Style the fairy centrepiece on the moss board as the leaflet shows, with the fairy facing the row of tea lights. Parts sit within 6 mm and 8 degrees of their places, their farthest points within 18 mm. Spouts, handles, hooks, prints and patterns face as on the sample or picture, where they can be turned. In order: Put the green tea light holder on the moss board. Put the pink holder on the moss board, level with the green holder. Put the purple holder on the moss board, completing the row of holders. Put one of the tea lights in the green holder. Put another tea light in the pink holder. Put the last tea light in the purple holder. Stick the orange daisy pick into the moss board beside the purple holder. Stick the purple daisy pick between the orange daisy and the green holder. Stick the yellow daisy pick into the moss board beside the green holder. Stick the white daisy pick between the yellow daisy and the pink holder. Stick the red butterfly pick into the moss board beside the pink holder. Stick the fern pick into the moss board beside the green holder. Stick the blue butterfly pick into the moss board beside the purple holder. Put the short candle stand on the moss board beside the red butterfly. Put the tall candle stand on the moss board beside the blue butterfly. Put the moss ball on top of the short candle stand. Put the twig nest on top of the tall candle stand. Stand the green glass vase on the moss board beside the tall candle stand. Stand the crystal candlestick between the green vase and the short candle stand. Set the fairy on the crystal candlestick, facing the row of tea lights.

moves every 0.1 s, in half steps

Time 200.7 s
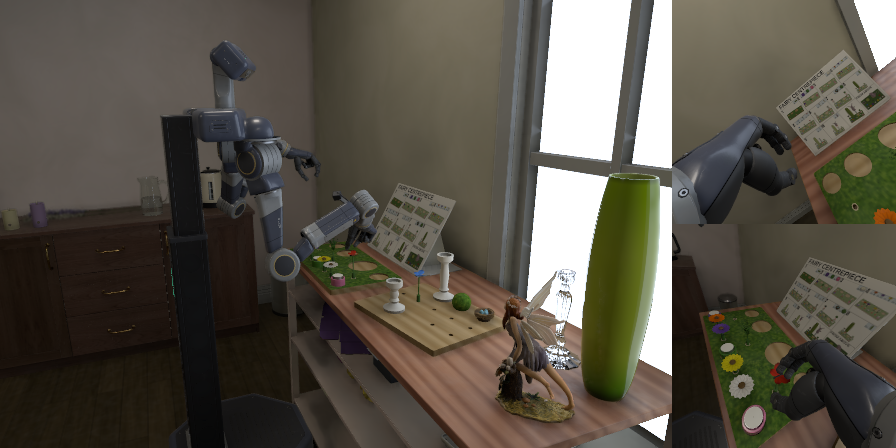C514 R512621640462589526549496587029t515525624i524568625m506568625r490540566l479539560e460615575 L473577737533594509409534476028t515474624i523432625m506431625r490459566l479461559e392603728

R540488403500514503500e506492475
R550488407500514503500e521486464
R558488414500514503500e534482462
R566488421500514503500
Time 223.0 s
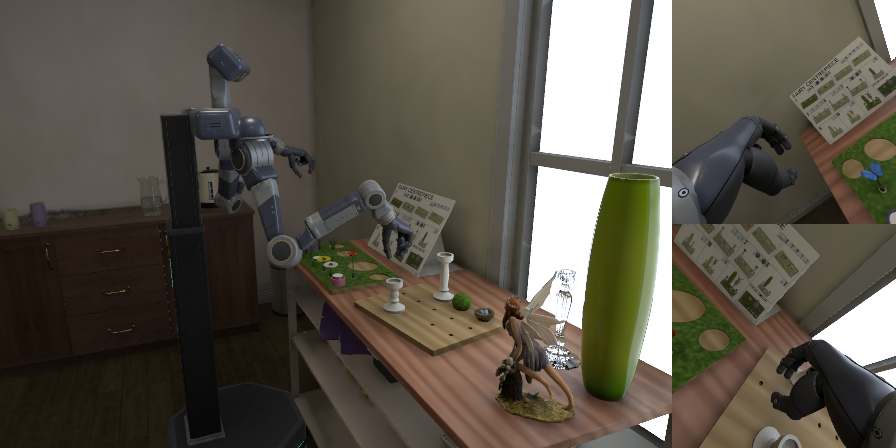C514 R545620610498600502582500558028t515526624i524568625m506569625r490540566l479539559e462608582 L465577758533594509409534476028t515474624i523432625m506431625r490459566l479461559e384603749

R485494396495512496500
R488496407496508498500
R491500422497506500500
R494508445497504500500e489496486
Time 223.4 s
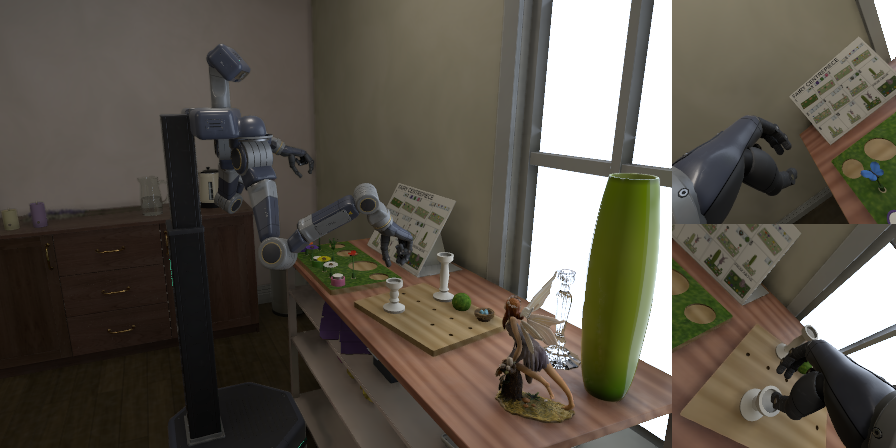C514 R542620590500600500585500552028t515526624i524568625m506569625r490540566l479539559e457608579 L465577758533594509409534476028t515474624i523432625m506431625r490459566l479461559e384603749

R495514464
R496512481
R497510492
hold
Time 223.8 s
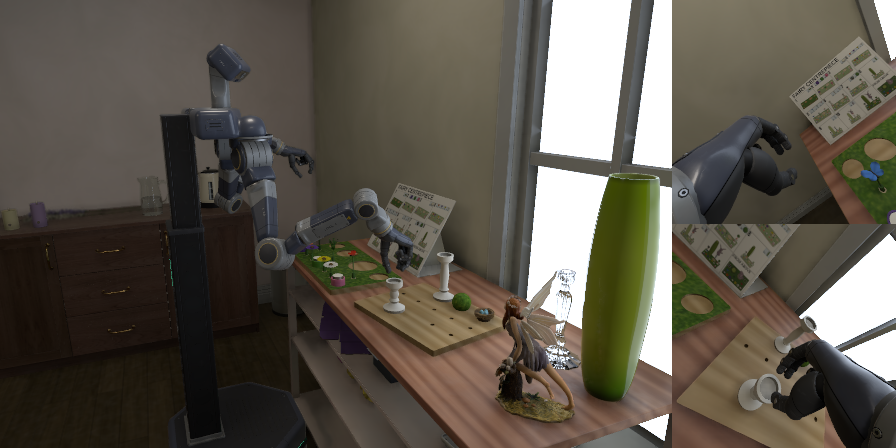C514 R542623587500600499585501552028t515526624i524568625m506569625r490540566l479539559e455608578 L465577758533594509409534476028t515474624i523432625m506431625r490459566l479461559e384603749

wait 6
R498498501
hold
hold
hold
R497500500t500490500i500510500m500509500
Rt500482500i500518500m500517500
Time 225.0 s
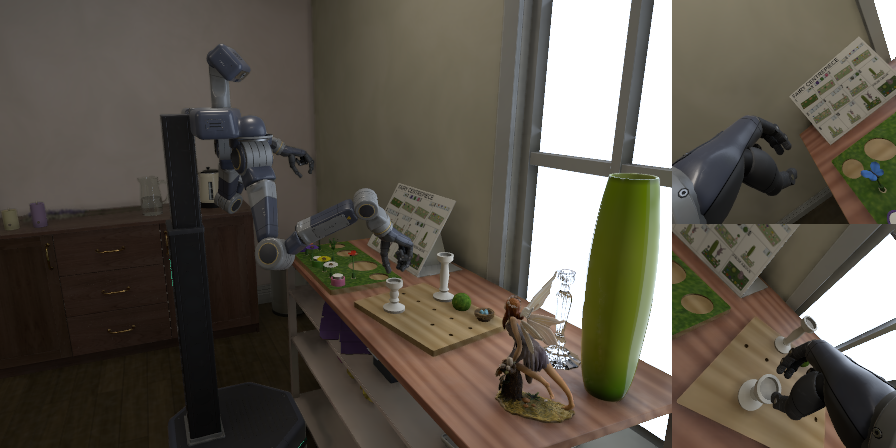C514 R542623587500600499585501552030t515525624i524569625m506570625r490540566l479539559e455608579 L465577758533594509409534476028t515474624i523432625m506431625r490459566l479461559e384603749

Ri500517500m500516500
Rt500489500m500510500
hold
hold
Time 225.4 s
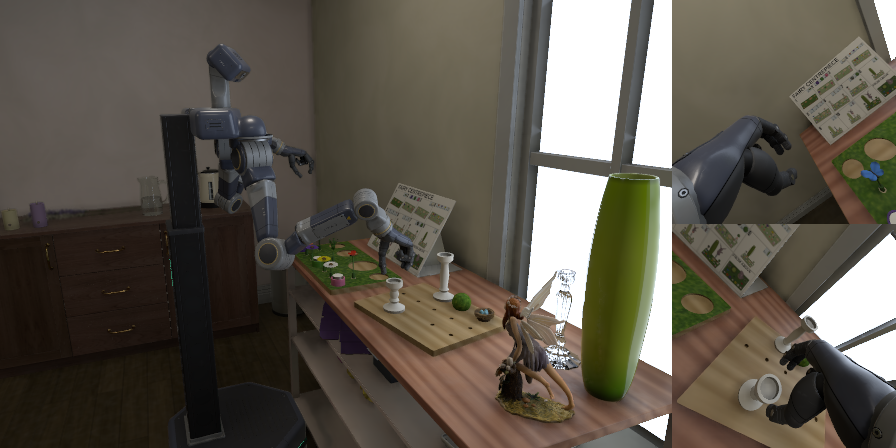C514 R542623587500600499585501552064t515507624i524586625m506586625r490540566l479539559e455608579 L465577758533594509409534476028t515474624i523432625m506431625r490459566l479461559e384603749

hold
hold
R497504500
R497514500
R497524500502500499500
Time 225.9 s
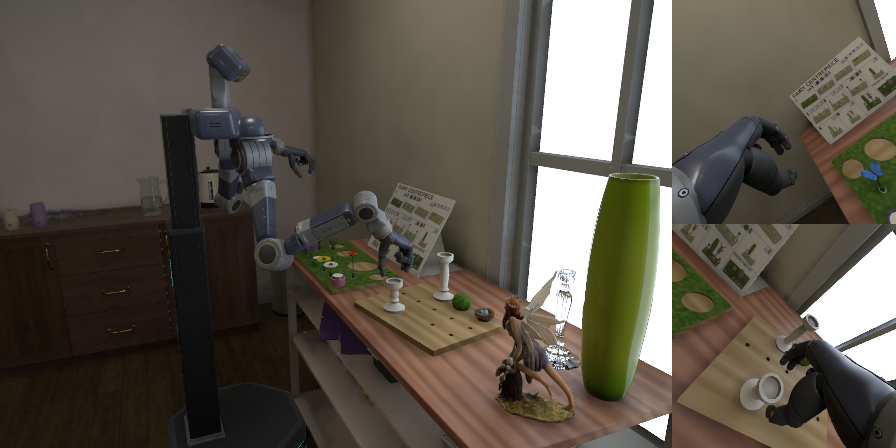C514 R542625587500600500585501552064t515507624i524586625m506586625r490540566l479539559e455609579 L465577758533594509409534476028t515474624i523432625m506431625r490459566l479461559e384603749

R498528501
R498528501
R499530498
R497526500
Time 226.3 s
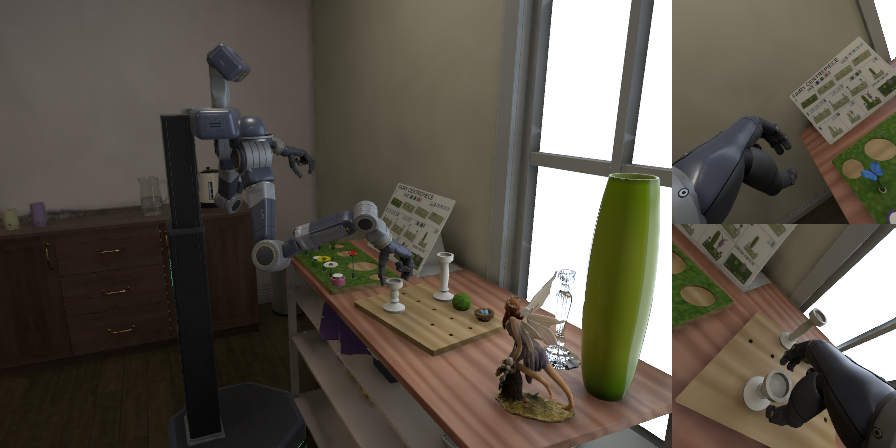C514 R542632587500600500585500552064t515507624i524586625m506586625r490540566l479539559e452611582 L465577758533594509409534476028t515474624i523432625m506431625r490459566l479461559e384603749

R497518500
R497510500
R498504501
hold
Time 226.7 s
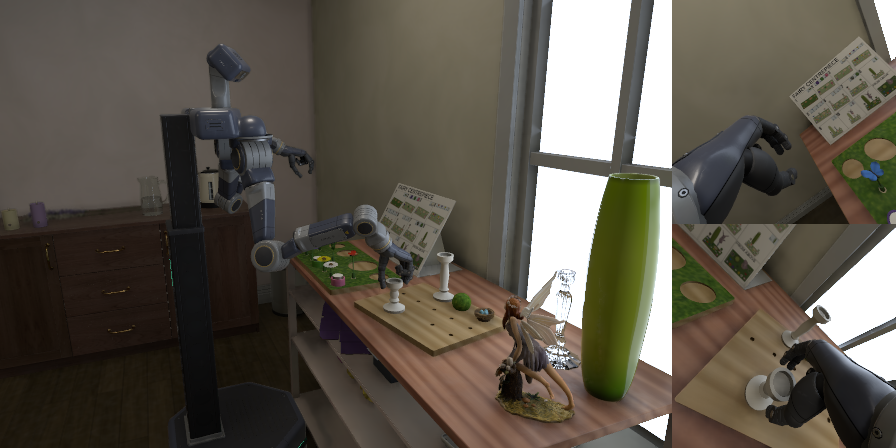C514 R542634587500600500585500552064t515507624i524586625m506586625r490540566l479539559e452611583 L465577758533594509409534476028t515474624i523432625m506431625r490459566l479461559e384603749

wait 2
Rt500510500i500491500m500492500
Rt500514500i500488500m500488500
Rt500513500i500488500m500488500
Rt500501500i500499500m500499500
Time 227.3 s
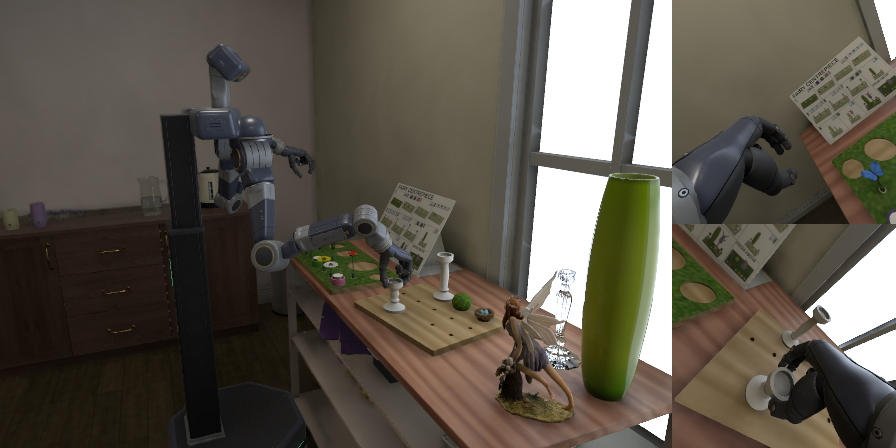C514 R542634587500600500585500552045t515517624i524576625m506577625r490540566l479539559e452611583 L465577758533594509409534476028t515474624i523432625m506431625r490459566l479461559e384603749

Rt500503500i500501500m500500499r500500499l500500499
Rt501510499i499498500m500498499r500500497l500500497
Rt501513498i499495499m500495498l501500497
Rr500500497
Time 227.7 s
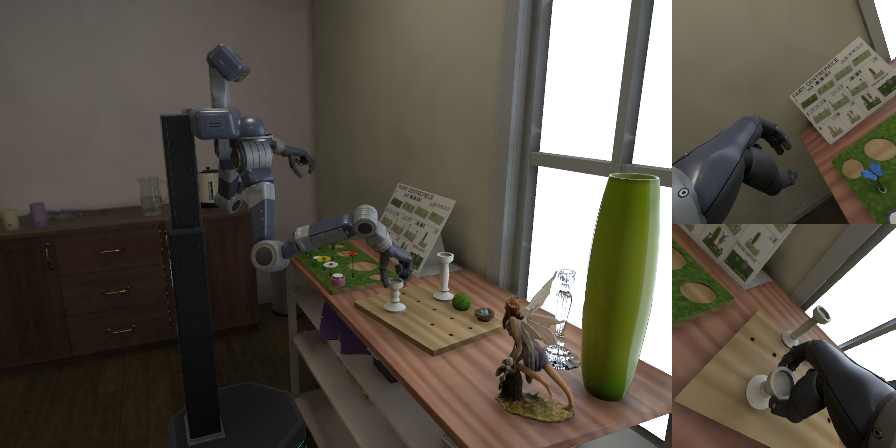C514 R542634587500600500585500552044t515519624i523577625m506578625r490540563l479539557e452611583 L465577758533594509409534476028t515474624i523432625m506431625r490459566l479461559e384603749

R499494498t500513498i500491499m500491499r500500497l501501498
R499484498l500500498
R498470501r500500497l500500498
R496460505i499493499r500500497l500500498
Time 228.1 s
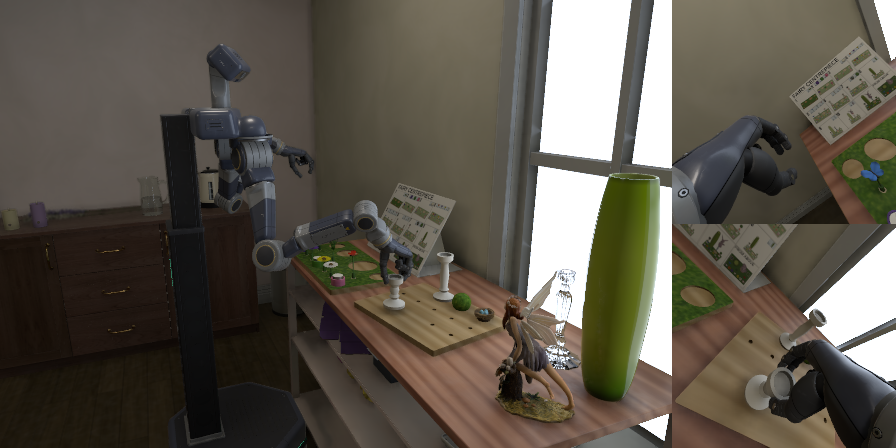C514 R542630587500600500585500552043t515518624i524575625m507576625r490540560l479540554e453611582 L465577758533594509409534476028t515474624i523432625m506431625r490459566l479461559e384603749

R496460521500496500500
R493470550500490500500t501514497i499494499r500501498l500501498
R492484579500484500500
R490494597500476500500e509502508
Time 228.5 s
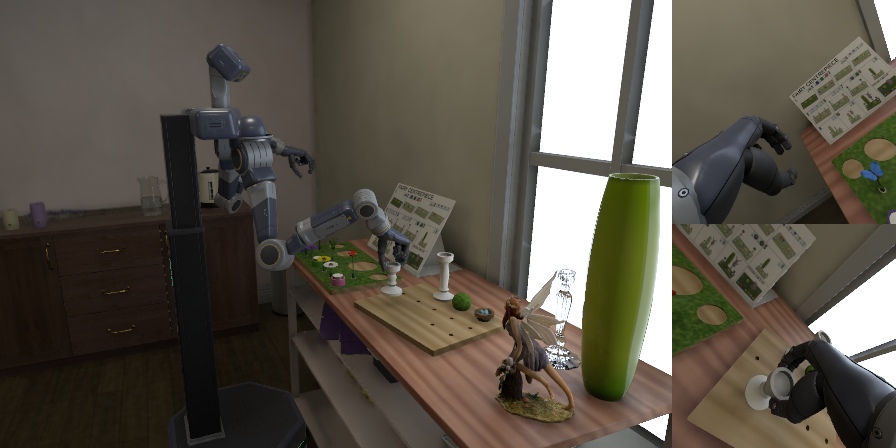C514 R541624600500600500580500560043t515518624i524575625m507576626r491540558l479541552e455610582 L465577758533594509409534476028t515474624i523432625m506431625r490459566l479461559e384603749

R489500606500470500500r499501499l500501499e512500506
R489502606500468500500e519498508
R489502606502468499500e523496510
R489500606502470499500r500501499e527494510
